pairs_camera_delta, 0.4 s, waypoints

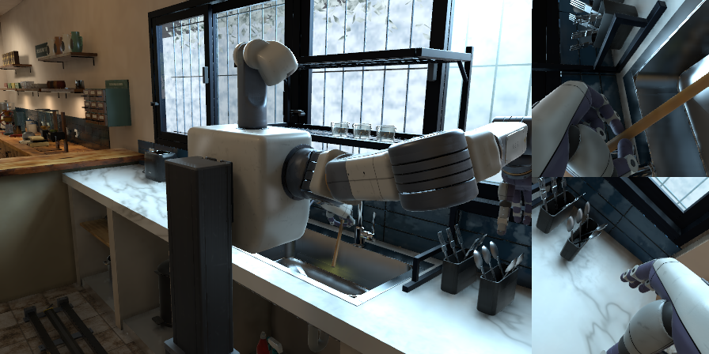R 517 98 882, 0 98 21, 74 -14 66, 96, tips 15 -12 123, 21 106 124, 4 106 125, -13 107 122, -28 104 102. L 277 173 1495, 28 66 70, -89 -9 45, 2, tips 20 -32 108, 19 -53 108, 7 -45 63, -10 -43 56, -22 -42 51. Base. Camera 630, 0 -98 -21

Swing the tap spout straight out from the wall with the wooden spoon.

R: position x=+0 y=+0 z=+0 | L: position x=-18 y=+11 z=-59 rotation rx=+0.1 ry=+0.0 rz=+0.0 grip=-2 thumb thumb_x=-2 thumb_y=-2 thumb_z=-2 index index_x=+1 index_y=+8 index_z=-5 middle middle_x=+0 middle_y=+0 middle_z=+0 ring ring_x=+0 ring_y=+1 ring_z=+0 little little_x=+1 little_y=+1 little_z=+1
